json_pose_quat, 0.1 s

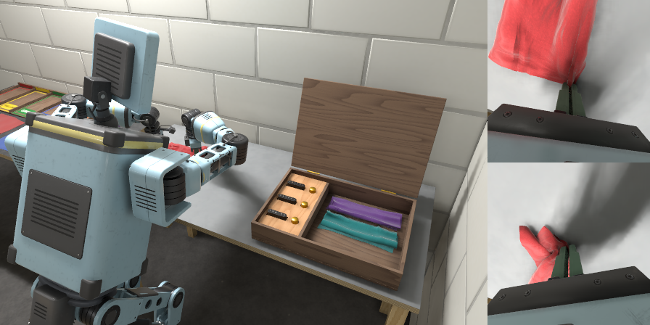R 569 -12 16, 10 8 -99, -81 -57 -13, 5. L 501 156 15, 2 1 -100, -95 -32 -2, 3. Base. Camera -550 -805 891, 74 37 -56, 42 -91 -3
{"right": {"position": [0.569, -0.012, 0.016], "rotation": [0.058, -0.886, 0.459, -0.026], "gripper": 0.005}, "left": {"position": [0.501, 0.156, 0.015], "rotation": [0.009, -0.812, 0.583, -0.005], "gripper": 0.003}, "base": [0.000, 0.000, 0.000]}

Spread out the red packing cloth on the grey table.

{"right": {"position": [0.569, -0.013, 0.026], "rotation": [0.043, -0.883, 0.468, -0.019], "gripper": 0.007}, "left": {"position": [0.503, 0.156, 0.026], "rotation": [0.014, -0.818, 0.576, -0.006], "gripper": 0.005}}
